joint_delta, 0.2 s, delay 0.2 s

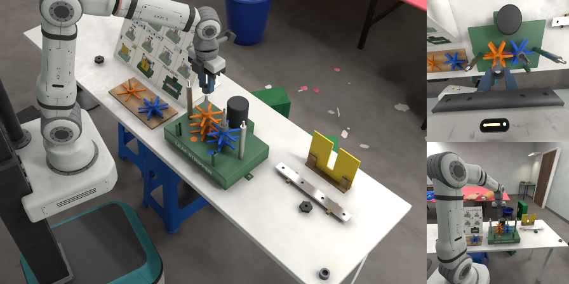R joints 16 7 107 0 66 150, 481 -125 258, 0 0 -100, 24 -97 0, 26. Torso joints 431. Base. Camera -46 -1087 1252, 33 57 -75, 87 -49 1

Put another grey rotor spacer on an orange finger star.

R500510521500469500491 B500500500
